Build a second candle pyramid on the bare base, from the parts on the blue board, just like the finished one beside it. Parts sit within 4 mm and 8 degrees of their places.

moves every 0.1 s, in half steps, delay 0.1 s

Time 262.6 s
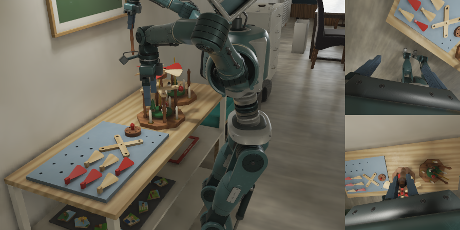C526 R446594716484599505533500594020e521573705 L480620532500600499511501599110e525551473

hold
hold
R515520520500510500500
R530542543500522500500
R547564565500534500500
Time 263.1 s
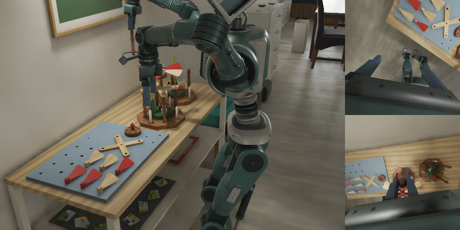C526 R448596718484599506537500593020e522574706 L480620531500600500511500599110e525551473

R556574577500542500500
R563582579500546500500
R568584574500546500500
R573584565500546500500
R580586554500548500500
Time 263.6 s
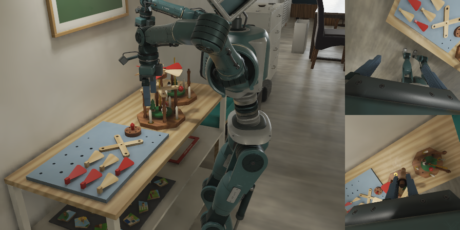C526 R463617737488599512570500572020e538585717 L480620531500600500511500599110e525551473

R586586541500548498500
R590586529500548498500
R594584512500546500500
R599584499500546500500
R600582491498544500500
